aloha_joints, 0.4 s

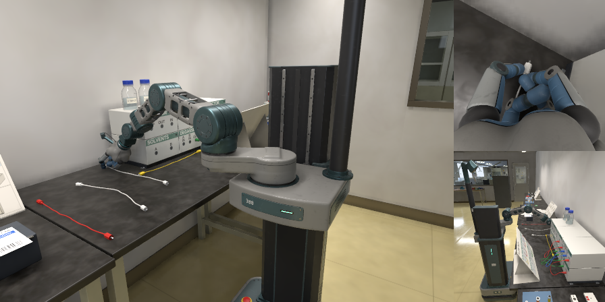R joints 66 34 68 62 -9 6 103, 59 -827 811, 4 -70 -71, -94 22 -26, 0, tips 0 -26 160, 4 0 151, 0 -13 138, 23 0 98. Torso joints 576. Base. Camera 811 331 1250, -80 -53 -29, -55 84 -2
[1.157, 0.594, 1.188, 1.079, -0.163, 0.109, 1.806, 0.00, 0.000, -0.026, 0.160, 0.004, 0.000, 0.151, 0.000, -0.013, 0.138, 0.023, 0.000, 0.098, 0.576, 0.000, 0.000, 0.000]

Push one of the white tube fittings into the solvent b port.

[1.079, 0.693, 0.977, 1.251, -0.182, 0.146, 1.790, 0.00, 0.000, 0.004, 0.145, -0.010, 0.000, 0.141, 0.000, -0.006, 0.144, 0.023, 0.000, 0.098, 0.576, 0.000, 0.000, -0.001]
